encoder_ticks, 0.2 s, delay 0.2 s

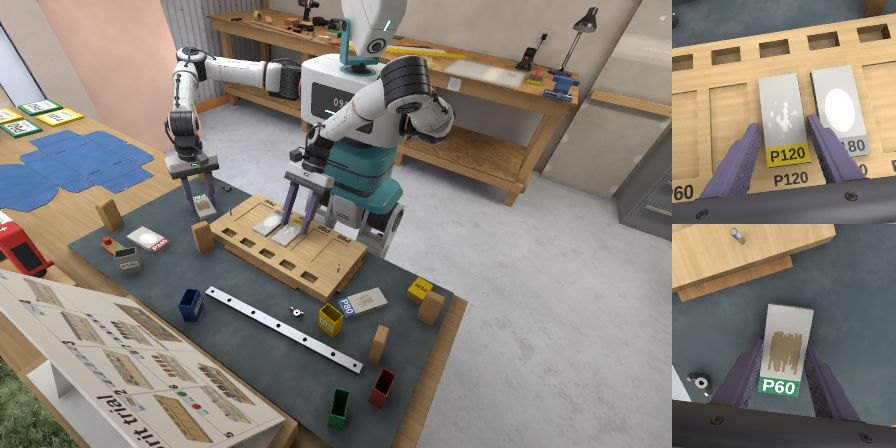R joints 101 59 -110 107 92 -78 -18, 437 -298 876, 0 0 -100, 90 -43 0, 49. L joints 122 1 -121 127 73 -63 130, 374 9 903, 48 -1 -88, 0 -100 0, 57. Torso joints 346. Base. Camera 923 427 1512, -67 -35 -65, -52 85 8
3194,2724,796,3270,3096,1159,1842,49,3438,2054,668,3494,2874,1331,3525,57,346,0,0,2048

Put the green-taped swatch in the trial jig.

3222,2727,818,3274,3122,1119,1845,39,3471,2098,695,3500,2926,1330,3466,57,346,0,0,2048
